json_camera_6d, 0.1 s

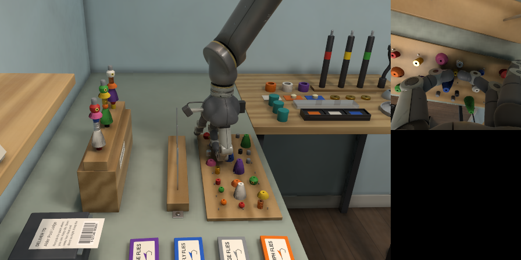R 62 64 1036, -3 89 45, -22 -45 87, 6, tips 0 -16 158, 30 121 161, 0 13 161, -30 125 157. Camera 538, 2 -89 -45
{"arm": {"position": [0.062, 0.064, 1.036], "rotation": [-0.974, 0.077, -0.213, -0.224, -0.448, 0.865], "gripper": 0.006, "thumb": [0.000, -0.016, 0.158], "index": [0.030, 0.121, 0.161], "middle": [0.000, 0.013, 0.161], "ring": [-0.030, 0.125, 0.157]}}

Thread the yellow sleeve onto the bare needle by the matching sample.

{"arm": {"position": [0.062, 0.062, 1.035], "rotation": [-0.974, 0.077, -0.213, -0.224, -0.448, 0.865], "gripper": 0.003, "thumb": [0.000, -0.015, 0.157], "index": [0.030, 0.119, 0.161], "middle": [0.000, 0.010, 0.159], "ring": [-0.030, 0.118, 0.163]}}
